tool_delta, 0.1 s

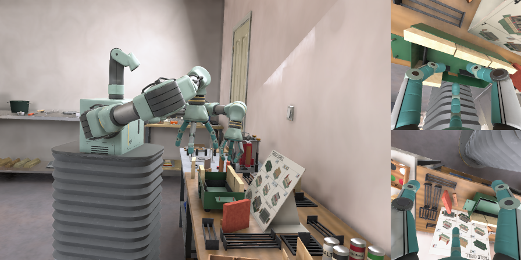R 6 206 1198, 0 100 0, 16 0 99, 142, tips 0 -82 147, 71 41 147, -71 41 147. L 179 330 1599, -13 98 -14, 82 3 -57, 47, tips 0 32 147, 27 -15 146, -27 -16 147. Base. Camera 517, 1 12 99, 100 -4 0

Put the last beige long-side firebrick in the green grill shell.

R500500500 L503497497498492507499t500500500i500500500m500500500 B500500500
